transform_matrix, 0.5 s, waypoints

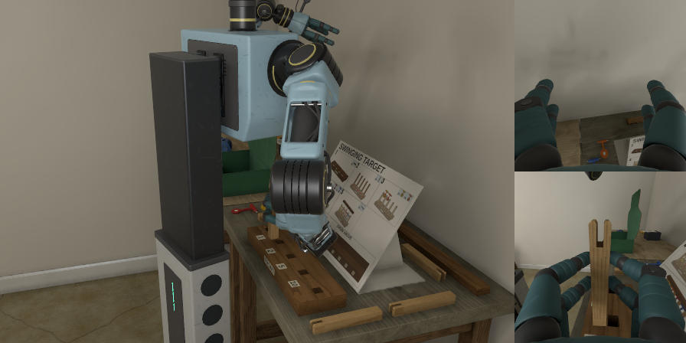R 124 -35 171, 17 99 0, 99 -17 0, 15, tips 19 -15 130, 19 16 131, -19 15 131, -19 -16 130. L 504 218 567, 80 -45 -41, -45 -89 9, 112, tips 19 66 131, 19 -66 131, -19 -66 131, -19 66 131. Base. Camera -557 -982 669, 52 79 -33, 83 -55 0
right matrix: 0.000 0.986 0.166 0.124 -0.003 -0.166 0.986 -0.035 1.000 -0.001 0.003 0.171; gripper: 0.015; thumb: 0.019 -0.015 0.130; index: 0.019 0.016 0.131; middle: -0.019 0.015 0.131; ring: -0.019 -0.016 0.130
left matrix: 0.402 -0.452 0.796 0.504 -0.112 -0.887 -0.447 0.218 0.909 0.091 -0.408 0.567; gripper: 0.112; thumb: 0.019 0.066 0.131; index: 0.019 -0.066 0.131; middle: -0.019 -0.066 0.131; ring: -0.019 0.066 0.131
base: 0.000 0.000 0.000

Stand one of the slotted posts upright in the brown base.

right matrix: -0.005 0.978 0.207 0.144 0.006 -0.207 0.978 -0.027 1.000 0.006 -0.005 0.160; gripper: 0.000; thumb: 0.019 0.009 0.118; index: 0.019 -0.025 0.101; middle: -0.019 -0.025 0.103; ring: -0.019 0.022 0.104
left matrix: 0.402 -0.452 0.796 0.504 -0.113 -0.887 -0.447 0.218 0.909 0.090 -0.408 0.567
base: 0.000 0.000 -0.001
